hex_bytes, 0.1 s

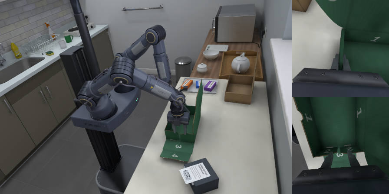R 71 818 860, 4 100 -1, 93 -4 -36, 47. L 150 864 1086, 54 82 -19, -34 0 -94, 9. Base. Camera 899, -8 55 83, 99 14 0

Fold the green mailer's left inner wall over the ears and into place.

8008008008008008008C77EF804816800800800EF6800800800
